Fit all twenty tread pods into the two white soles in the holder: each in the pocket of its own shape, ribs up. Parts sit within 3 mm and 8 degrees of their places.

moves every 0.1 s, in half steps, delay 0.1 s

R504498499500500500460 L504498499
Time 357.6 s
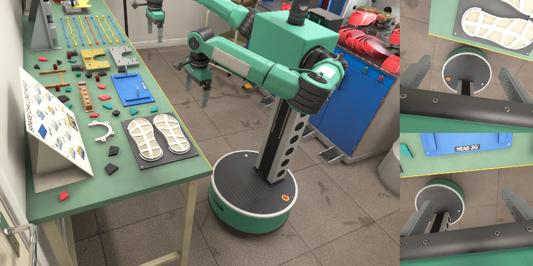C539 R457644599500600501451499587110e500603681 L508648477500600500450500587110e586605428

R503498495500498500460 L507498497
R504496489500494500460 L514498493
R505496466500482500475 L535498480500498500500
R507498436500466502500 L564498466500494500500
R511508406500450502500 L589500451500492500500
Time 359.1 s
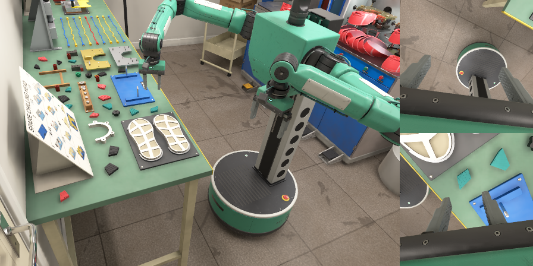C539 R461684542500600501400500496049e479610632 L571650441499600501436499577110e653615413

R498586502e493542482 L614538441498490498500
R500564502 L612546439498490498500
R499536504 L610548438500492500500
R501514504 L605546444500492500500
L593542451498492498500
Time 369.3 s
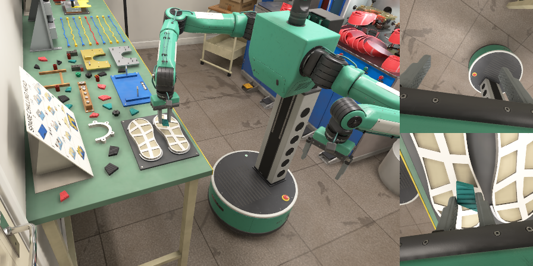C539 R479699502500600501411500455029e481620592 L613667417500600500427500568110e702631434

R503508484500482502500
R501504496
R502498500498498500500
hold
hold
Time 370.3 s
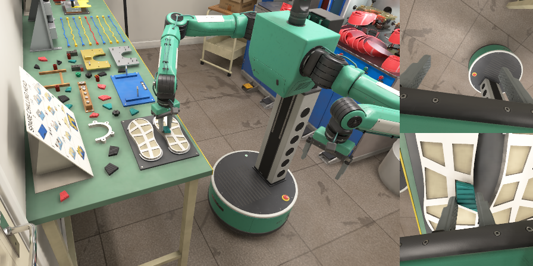C539 R480703498499600500420499441029e482623588 L613667417500600500427500568110e702630434

R503516505
R502518502
R500514502
hold
hold
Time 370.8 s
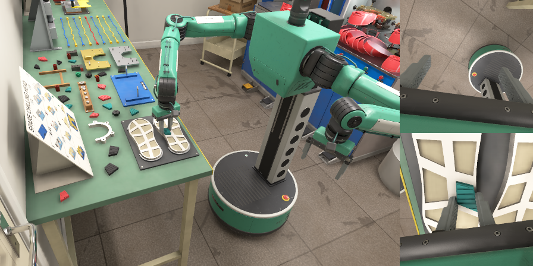C539 R481707498499600500419499441029e482625588 L613667417500600500427500568110e702630434

hold
R501502504500500500510
R501502504500500500508
hold
R500502502
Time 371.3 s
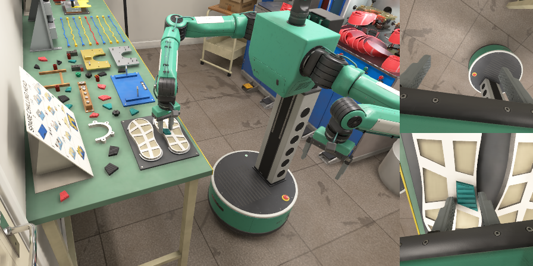C539 R481707499499600500419500441037e482625588 L613667417500600500427500568110e702630434

R500498502
R500490502
R500476502
R500458502e502470500
R494456511e498470510 Le498498498
R481468523500502500500
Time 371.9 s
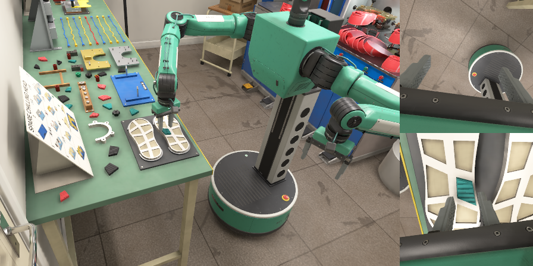C539 R480701499499600500419499441037e482622588 L613668417500600500427500568110e702631434

R457484542500504500497
R434498564500504500500
R417498579500506500500e483502562
R411498586500506500500e487496567
R409498588500506500500
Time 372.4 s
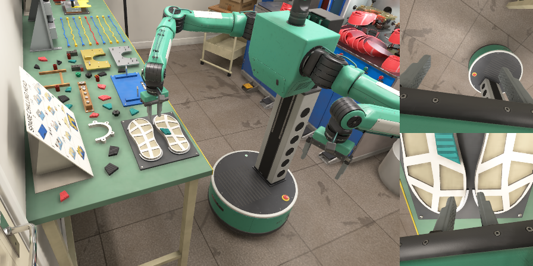C539 R465699513499600500417500444034e479620601 L613667417500600500427500568110e702630434

R409498588502508500500
R414508583502506500500
R424520573500506500500e496512538
R444526554
R467520532
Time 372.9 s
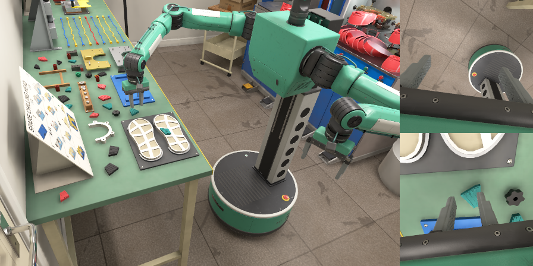C539 R442701534500600501414500449034e477622617 L613667417500600500427500568110e702631434

R487514516
hold
hold
hold
R504512499500514500519
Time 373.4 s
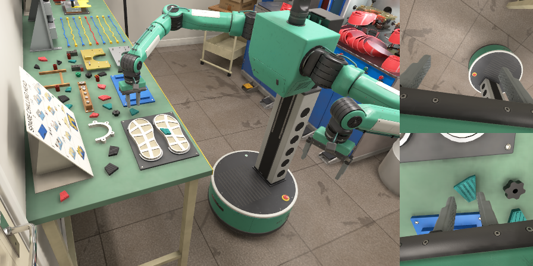C539 R440704537500600501414500449034e477624618 L613667417500600500427500568110e702630435

R507528497500524500500
R505532497500518500500
R502526500
R502516502
R501510504
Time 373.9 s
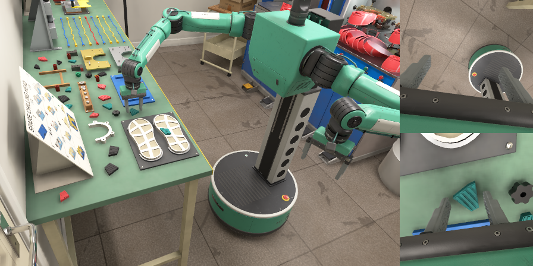C539 R440711536500600501408500460053e477627617 L613667417500600500427500568110e702630435

hold
hold
R500498502500500500473
hold
R502498502
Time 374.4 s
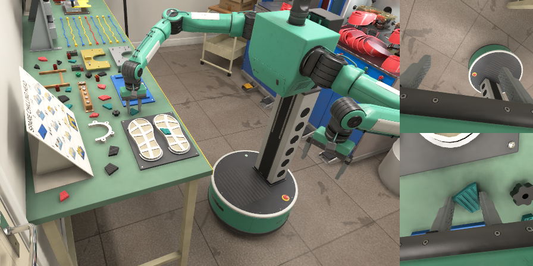C539 R440712536500600501408500460039e477628617 L613667417500600500427500568110e702630435

hold
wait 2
R502490502
R502478502
R504454501500504502500e500474500 Le498498498
R511440498500512500500e500466500
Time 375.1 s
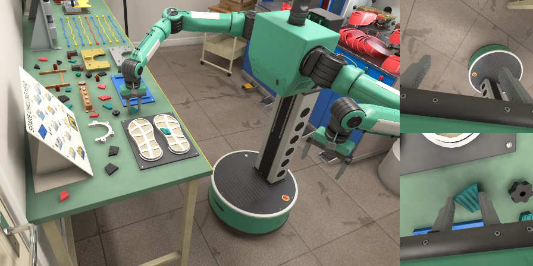C539 R440709536500600501408500460038e477627617 L613667417500600500427500568110e702630435

R525444489500530500500e501466494
R538462481500548500500
R550480473500564500500
R559492469498574500500
R564500468498578500500e502490478
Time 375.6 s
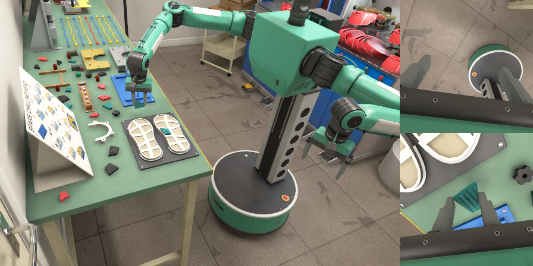C539 R449698531499600502400499500038e477619617 L613667417500600500427500568110e702631434

R563498470498580500500
R564498468500580500500
R562500467500580500500
R562498467498580500500e505490466
R563498470498580500500e506484469
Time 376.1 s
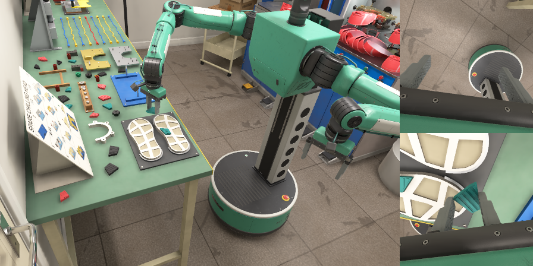C539 R466699521499600502426498567038e478617610 L613667417500600500427500568110e702630434

R563498470498580502500
R563500470500578502500
R559498469500576500500
R555500472498570500500e509490465
R540508482498552500500
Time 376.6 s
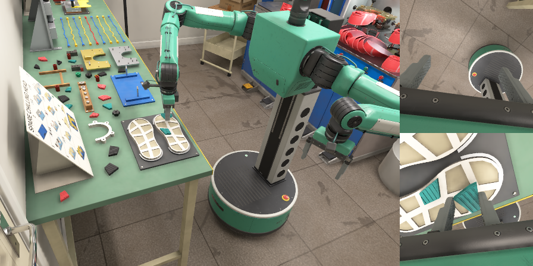C539 R482699512499600502489498599038e479614601 L613667417500600500427500568110e702631434

R527514489498532500500
R513518496498516500500
R504514501
hold
R502500502500500500500
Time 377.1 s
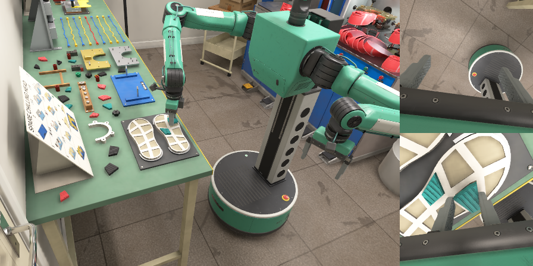C539 R487702510499600501510500599038e480615597 L613667417500600500427500568110e702631434

R502498502
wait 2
R504506503
R505512503
R505514503
R504512503
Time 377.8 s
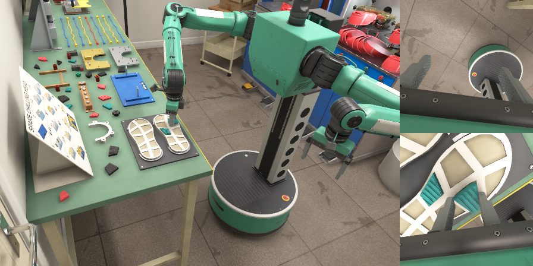C539 R487704510499600501510499599038e480616596 L613667417500600500427500568110e702631434

R502510502
R499510504
hold
hold
R502502502502500500510
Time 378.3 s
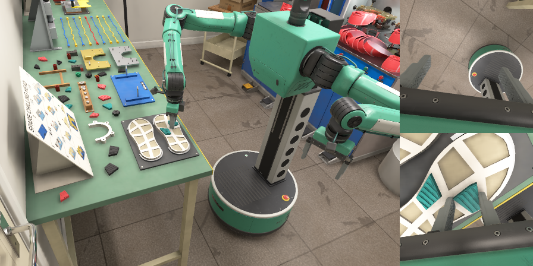C539 R488707510499600501510500599038e480617596 L613667417500600500427500568110e702631434

R502502502502500500508
R500498502500500500500
R499490504
R499478504
R496448509500496500500
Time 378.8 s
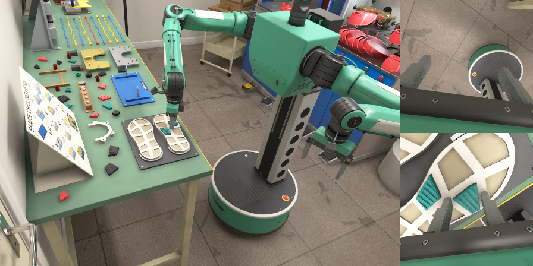C539 R488706510499600501510499599046e480617596 L613667417500600500427500568110e702631434

R490422520500492500500e499456526
R472408547500482500500e495452556
R454412574500470498508e493456584
R438438598500460498500e492476600
R429466608500456500500e494492609
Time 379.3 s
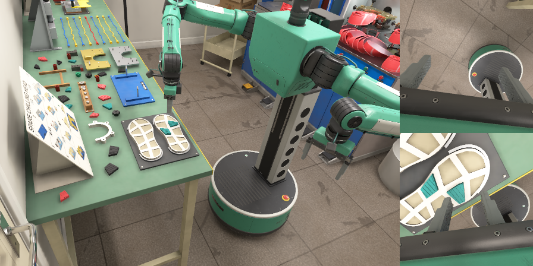C539 R482688519499600501497499600051e479607609 L613667417500600500427500568110e702631434

R427486612500454500500e498508604
R429496612500454498500e503514598
R427498612500454498500e508514593
R426498614502454500500e512514590
R426498614502454502500e516516585
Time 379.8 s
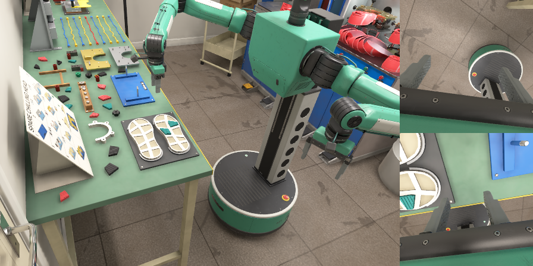C539 R463683548500600500456500590054e480608637 L613667417500600500427500568110e702630434

R428500614500454500500e519514579
R428500614500454500500e520514571
R429500612500454500500e522516566
R429498612500454500500e521514557
R427498612500454500500e521512549
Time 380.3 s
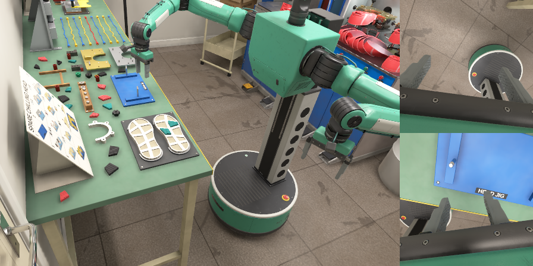C539 R443683578500600500422500563054e486612659 L613667417500600500427500568110e702630434

R427498612502454502500e518510540
R429498612502454502500
R429496610500452502500
R429498612500452500500
R429500610502454500500e501506504
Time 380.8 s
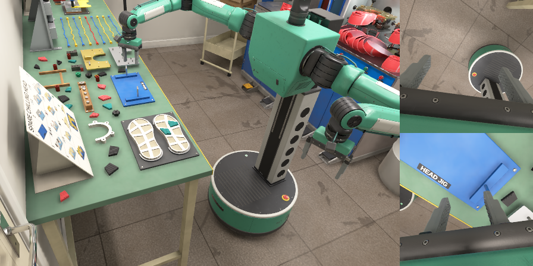C539 R424683608500600500403500525054e491615671 L613667417500600500427500568110e702630434

R432500603502456502500e496506497
R445500583500464502500e495506493
R461510564500474502500
R477534534502484502500
R491560513
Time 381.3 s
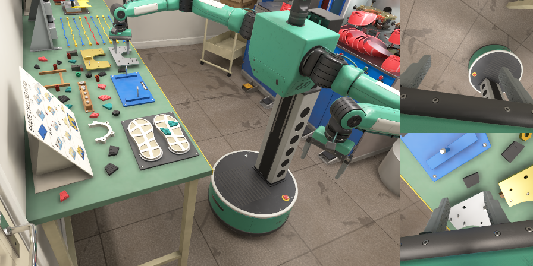C539 R408684633501600500401501490054e491618672 L613667417500600500427500568110e702630434

R500576502
R502578500
R502558500e493516486
R502532500
R502510500
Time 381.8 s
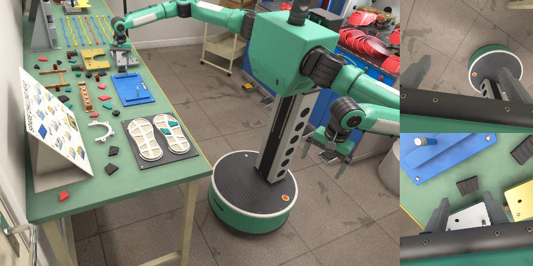C539 R407702634501600501401501487054e490624669 L613667417500600500427500568110e702631434

hold
hold
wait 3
R502496498
hold
R502498498
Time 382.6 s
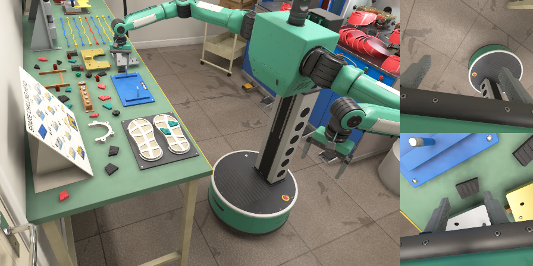C539 R407704634500600501401500487054e489624669 L613667417500600500427500568110e702631434

hold
hold
R502488500
R502472500
R502444500
R502420500
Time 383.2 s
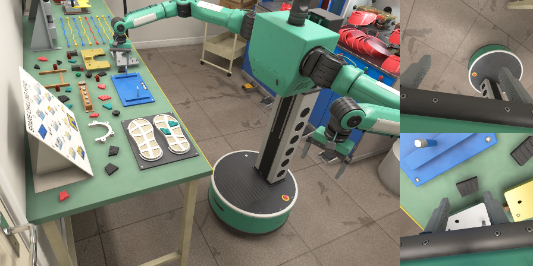C539 R407700634500600501401501487054e490624669 L613667417500600500427500568110e702631434

R504408501
R504412501e505468503
R502436500
R502460500
hold
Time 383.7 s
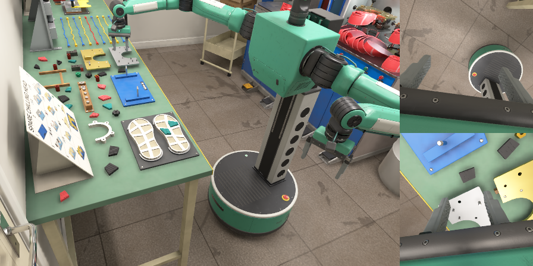C539 R407680634500600501401500487054e491617672 L613667417500600500427500568110e702631434

R502494502
hold
hold
R500526492500502500500
R497556485500504500500
R496568489
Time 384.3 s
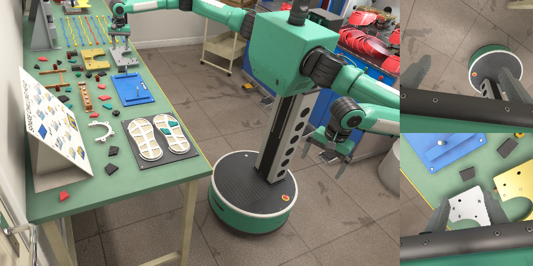C539 R407681633500600501401500488054e491617671 L613667417500600500427500568110e702631434

R498566498
R502562502e492518488
R504562503
R502562500
R502562500
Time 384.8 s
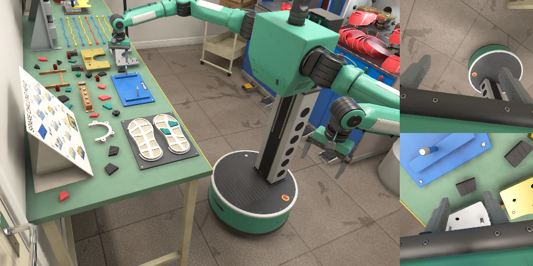C539 R406699632501600501401501489054e489623668 L613667417500600500427500568110e702631434

R500548500
R502534500
R502518500
R502508502
hold
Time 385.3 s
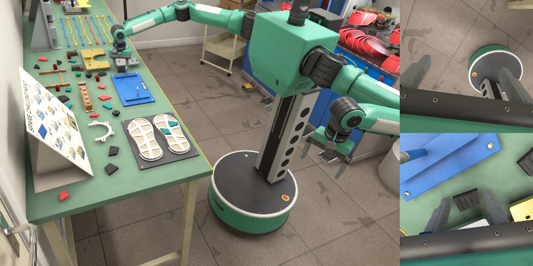C539 R406711632501600501401501489054e488628666 L613667417500600500427500568110e702631434

hold
R502498500500500502474
hold
R502498500500500500500
hold
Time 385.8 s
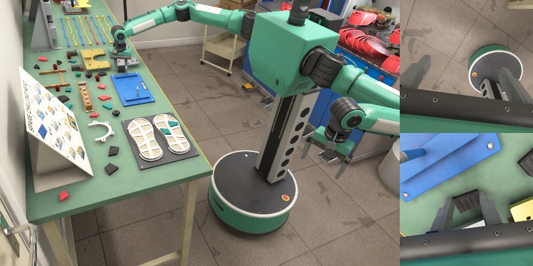C539 R406712632500600500401500489040e488628666 L613667417500600500427500568110e702631434

R502498500
hold
hold
R502490500
R502478500
R502452500e502478502 Le496498497
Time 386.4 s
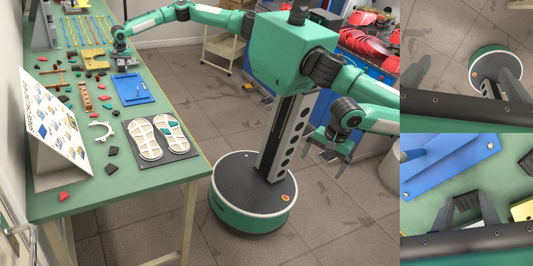C539 R406711632500600501401500489040e488628666 L613667417500600500427500568110e702631434

R504428501e503468507
R504408501e506462509
R504402501
R508412491500502498500
R515430476500506498500
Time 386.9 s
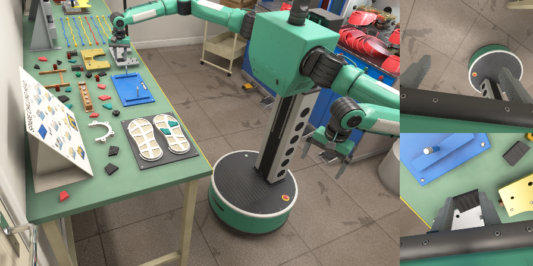C539 R406692632500600501401500489040e490620669 L613667417500600500427500568110e702631434

R528458451500514500500
R544480425500522500500
R554494405500528500500e495488487
R560498394498532500500e488488477
R563498390498532500500e486488471
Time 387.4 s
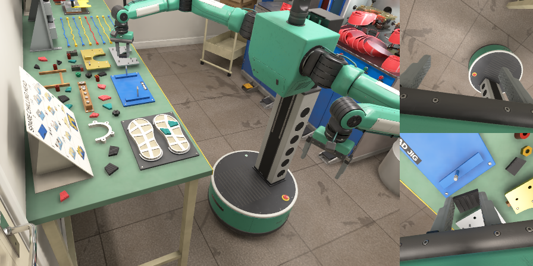C539 R414682617500600501400500505040e490616669 L613667417500600500427500568110e702630434

R565498391498532498500e483492464
R565498391498532498500e482488458
R564500393500532500500e479490451
R563498390500532500500e478492445
R563500390498532500500e478488436
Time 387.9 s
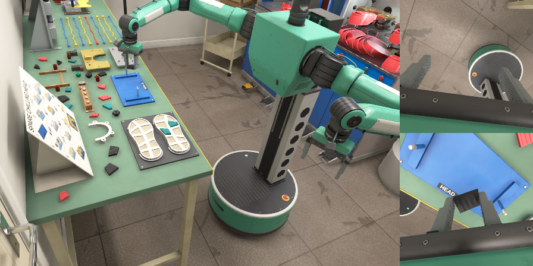C539 R431682587500600501406499534040e486613660 L613667417500600500427500568110e702630434

R563500390498532500500e479488431
R562496392500532500500e480488425
R562498392500532500500e482490419
R564498393498532500500e484492415
R565500391498532500500e488494410
